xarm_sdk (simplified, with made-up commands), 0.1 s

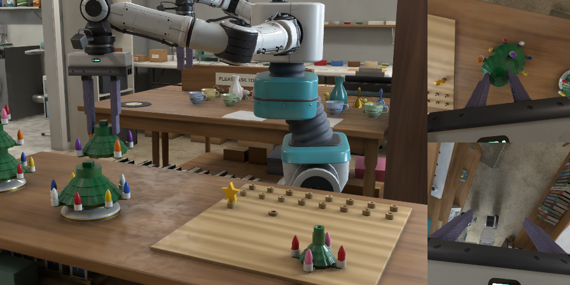R 404 -176 1032, 0 0 -100, 0 -100 0, 128. L 417 600 959, 0 -1 -100, 100 3 0, 43. Base. Camera -23 1732 1203, 16 -96 -23, -99 -17 0
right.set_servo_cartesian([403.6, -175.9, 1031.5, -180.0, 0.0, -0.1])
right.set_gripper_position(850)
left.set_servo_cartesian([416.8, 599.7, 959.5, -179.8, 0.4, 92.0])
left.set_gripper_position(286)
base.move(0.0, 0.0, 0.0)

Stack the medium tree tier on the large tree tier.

right.set_servo_cartesian([403.6, -176.1, 1031.4, -179.9, 0.0, -0.1])
left.set_servo_cartesian([450.2, 600.1, 956.9, -180.2, 0.0, 95.0])
left.set_gripper_position(235)
